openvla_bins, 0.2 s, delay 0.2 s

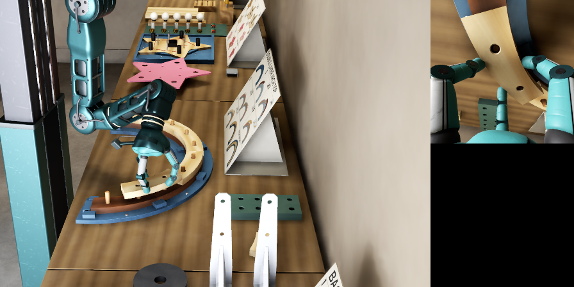R -167 106 1705, 3 92 38, 41 -36 84, 64, tips 0 -39 152, 38 22 152, -33 19 152. Base. Camera 1788, 2 -89 -45

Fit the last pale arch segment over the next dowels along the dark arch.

128 131 130 128 128 128 85 128 128 128 128 128 128 128 128 128 128 128 128
